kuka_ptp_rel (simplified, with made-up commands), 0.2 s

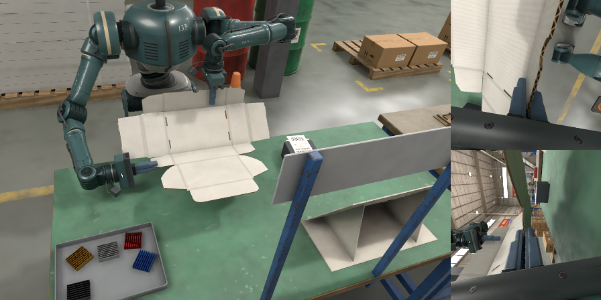R joints 34 31 -32 61 136 -80 -22, 520 -146 891, 5 100 5, 24 4 -97, 2. L joints 111 36 -97 118 106 -87 -12, 372 101 1020, 3 0 -100, -100 4 -3, 3. Torso joints 372. Base. Camera 1344 -278 1679, -69 32 -65, 36 93 9

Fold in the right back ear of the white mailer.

R: PTP_REL {A1 -0.78, A2 0.30, A3 0.61, A4 1.52, A5 0.14, A6 -0.78, A7 -11.44}
R: GRIP(0.0)
L: PTP_REL {A1 -0.15, A2 -0.52, A3 0.00, A4 -1.36, A5 0.88, A6 -0.76, A7 -0.90}
L: GRIP(0.4)
